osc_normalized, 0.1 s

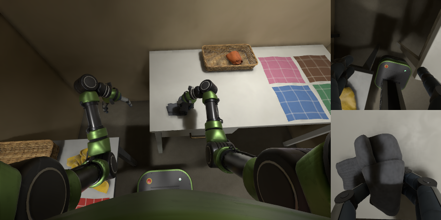R 555 -149 828, 1 15 -99, -10 -98 -15, 12, tips 0 -14 144, 12 16 146, -12 14 145. L 507 238 948, 0 0 -100, 17 -98 0, 116, tips 0 67 145, 12 -66 147, -12 -66 147. Base. Head -3 62. Camera 98 -3 1663, 47 -2 -88, -5 -100 0

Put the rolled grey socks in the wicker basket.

[0.001, 0.014, 0.025, -0.085, 0.005, 0.004, 1.00, 0.000, 0.000, 0.000, 0.000, 0.000, 0.000, 0.000, 0.000, 0.000, 0.000, 0.000, 0.000, 0.000, 0.000, 0.000, -0.84, 0.000, 0.000, 0.000, 0.000, 0.000, 0.000, 0.000, 0.000, 0.000, 0.000, 0.000, 0.000, 0.000, 0.000]
